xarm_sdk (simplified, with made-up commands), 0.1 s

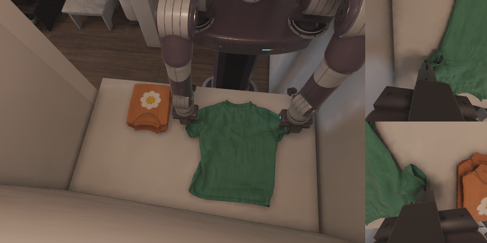R 368 -197 36, 1 0 -100, 1 -100 0, 3. L 368 194 74, 1 12 -99, 0 -99 -12, 4. Base. Camera 677 -88 916, -32 -14 -94, -15 98 -9
right.set_servo_cartesian([368.4, -196.9, 36.3, -179.9, -0.4, 0.3])
right.set_gripper_position(30)
left.set_servo_cartesian([368.0, 194.4, 74.3, -173.2, -0.3, 0.1])
left.set_gripper_position(34)
base.move(0.0, 0.0, 0.0)

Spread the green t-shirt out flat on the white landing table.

right.set_servo_cartesian([368.0, -201.5, 35.3, -180.0, -0.4, 0.3])
right.set_gripper_position(40)
left.set_servo_cartesian([362.3, 205.6, 64.8, -172.1, -0.5, 0.1])
left.set_gripper_position(42)
base.move(-0.1, 0.0, 0.0)
